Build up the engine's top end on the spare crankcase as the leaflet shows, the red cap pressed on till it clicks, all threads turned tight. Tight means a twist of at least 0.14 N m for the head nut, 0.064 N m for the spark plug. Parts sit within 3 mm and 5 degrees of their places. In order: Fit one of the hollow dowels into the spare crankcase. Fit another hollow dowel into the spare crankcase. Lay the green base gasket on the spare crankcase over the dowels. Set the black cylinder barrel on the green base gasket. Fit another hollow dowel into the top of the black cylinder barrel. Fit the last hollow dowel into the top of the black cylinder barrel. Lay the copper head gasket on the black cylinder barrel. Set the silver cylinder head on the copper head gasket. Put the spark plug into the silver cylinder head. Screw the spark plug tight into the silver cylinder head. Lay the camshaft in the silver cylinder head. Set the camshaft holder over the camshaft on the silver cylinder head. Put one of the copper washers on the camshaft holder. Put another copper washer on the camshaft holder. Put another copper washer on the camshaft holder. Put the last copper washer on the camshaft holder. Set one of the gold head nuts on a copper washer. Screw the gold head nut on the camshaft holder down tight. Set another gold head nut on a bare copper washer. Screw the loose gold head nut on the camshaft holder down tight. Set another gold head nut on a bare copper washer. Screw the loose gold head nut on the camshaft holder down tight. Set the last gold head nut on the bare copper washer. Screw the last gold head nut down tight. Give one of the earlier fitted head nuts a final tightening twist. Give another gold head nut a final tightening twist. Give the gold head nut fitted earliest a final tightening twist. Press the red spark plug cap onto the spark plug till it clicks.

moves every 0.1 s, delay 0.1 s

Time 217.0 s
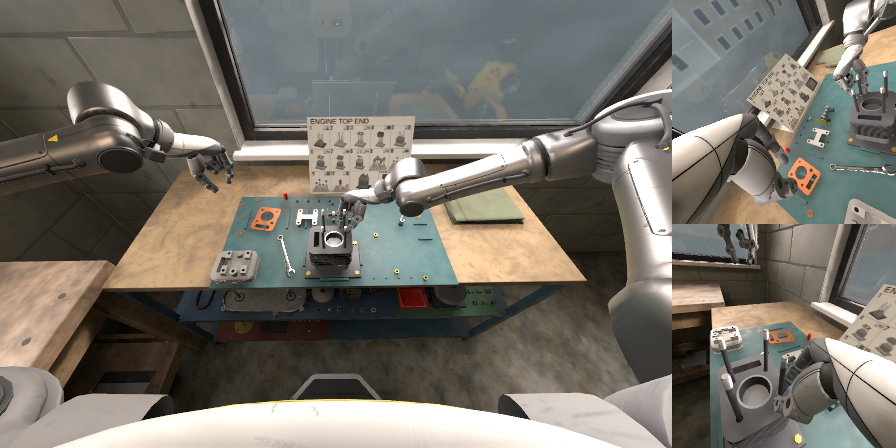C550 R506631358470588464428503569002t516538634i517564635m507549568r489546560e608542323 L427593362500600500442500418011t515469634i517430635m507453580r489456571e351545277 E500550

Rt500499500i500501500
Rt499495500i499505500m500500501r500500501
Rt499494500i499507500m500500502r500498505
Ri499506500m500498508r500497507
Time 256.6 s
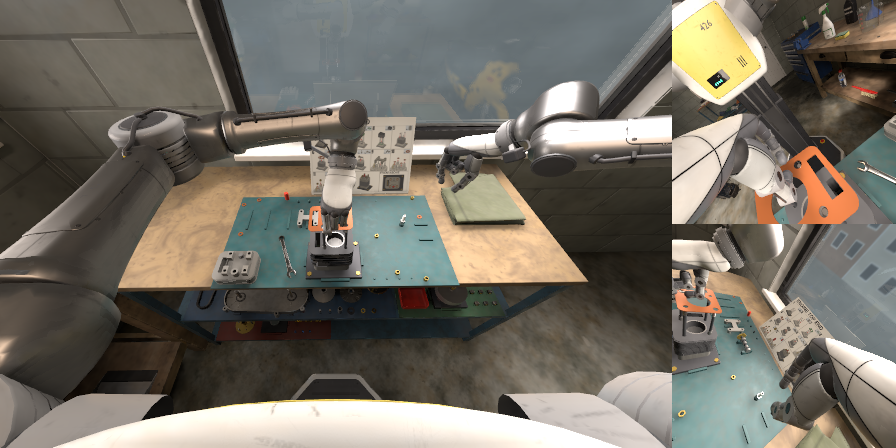C550 R570593362500600500442500582011t515531634i517570635m507547580r489543571e640515277 L495611342496600496509504600003t517462623i519435625m507451567r489453560e425553336 E500550

L499499498t504472486
Lt504472486
L499500499t504472486
L499502498t504472486
L499504498t504472486
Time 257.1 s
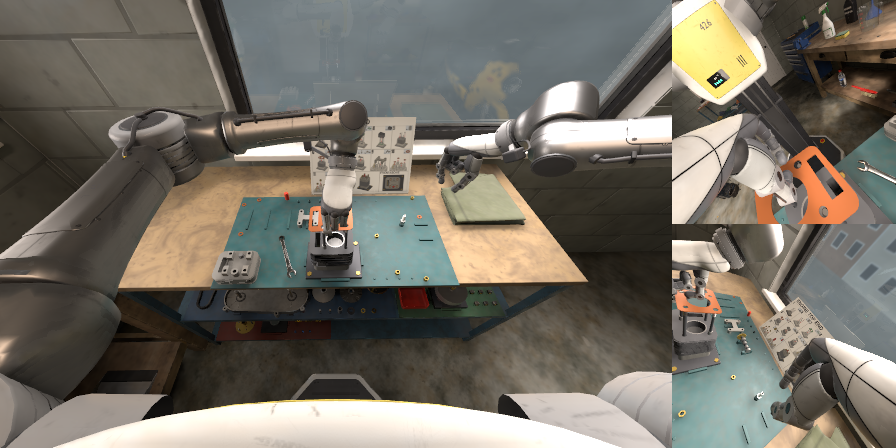C550 R570593362500600500442500582011t515531634i517570635m507547580r489543571e640515277 L495611342496600497509504600003t517462623i519435625m507451567r489453560e425554336 E500550

L499505498t504472486
L499507498t504472486
L498509498t504472486
L498514499t504472486
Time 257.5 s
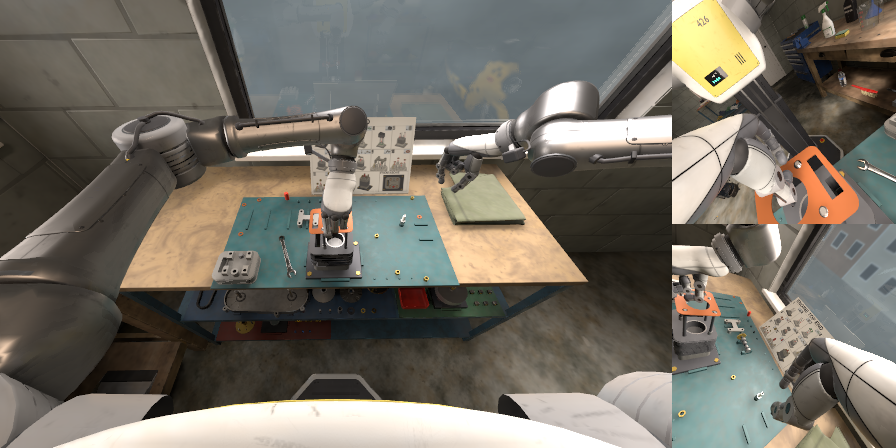C550 R570593362500600500442500582011t515531634i517570635m507547580r489543571e640515277 L495614341496600497509504600003t517462623i519435625m507451567r489453560e425556336 E500550

L499520499t504472486
L499524499t505472486
L499525499t505472486e504512499
L499523499t505472486
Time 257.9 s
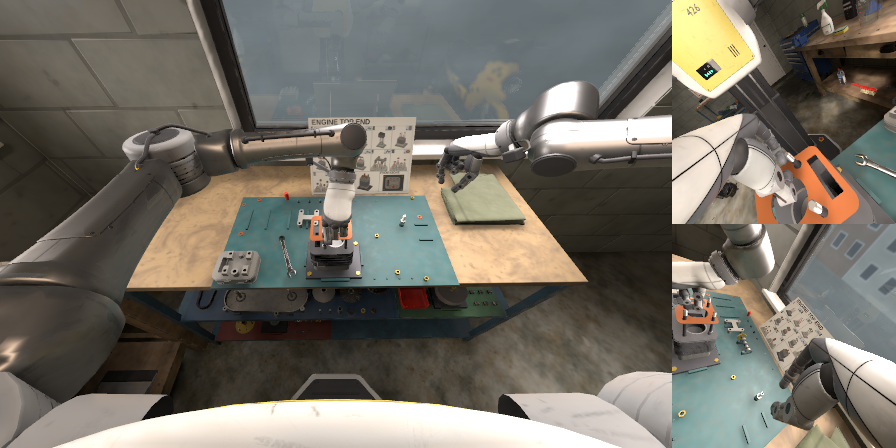C550 R570593362500600500442500582011t515531634i517570635m507547580r489543571e640515277 L495623341496600496509504600003t517462623i519435625m507451567r489453560e426562335 E500550

L499519499501500500500t505472486
L499514498t505472486
L499510498t505472486
L499507499t505472486
